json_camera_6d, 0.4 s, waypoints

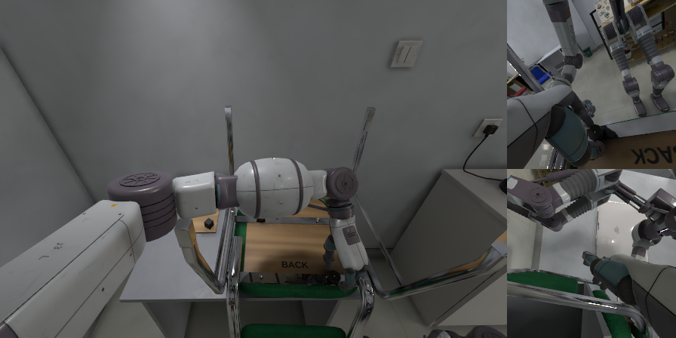R 320 450 583, -69 -6 72, -72 8 -69, 0, tips 83 118 98, 33 101 130, 7 105 137. L 227 283 574, 1 81 58, -32 -55 77, 20, tips 27 -30 153, 23 -86 155, 8 -56 80. Base. Head 0 35. Camera 1401, 0 -81 -58
{"right": {"position": [0.320, 0.450, 0.583], "rotation": [0.021, 0.995, 0.099, -0.720, 0.083, -0.689], "gripper": 0.000, "thumb": [0.083, 0.118, 0.098], "index": [0.033, 0.101, 0.130], "middle": [0.007, 0.105, 0.137]}, "left": {"position": [0.227, 0.283, 0.574], "rotation": [-0.949, 0.193, -0.251, -0.316, -0.549, 0.774], "gripper": 0.020, "thumb": [0.027, -0.030, 0.153], "index": [0.023, -0.086, 0.155], "middle": [0.008, -0.056, 0.080]}, "base": [0.000, 0.000, 0.000], "head": [0.001, 0.619]}

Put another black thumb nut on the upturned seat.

{"right": {"position": [0.320, 0.450, 0.583], "rotation": [0.021, 0.995, 0.099, -0.720, 0.083, -0.689], "gripper": 0.000, "thumb": [0.084, 0.118, 0.099], "index": [0.033, 0.101, 0.130], "middle": [0.007, 0.105, 0.137]}, "left": {"position": [0.226, 0.273, 0.568], "rotation": [-0.946, 0.197, -0.257, -0.324, -0.547, 0.772], "gripper": 0.025, "thumb": [0.022, -0.026, 0.153], "index": [0.022, -0.089, 0.154], "middle": [0.009, -0.054, 0.090]}, "base": [0.000, 0.000, 0.000], "head": [0.001, 0.619]}
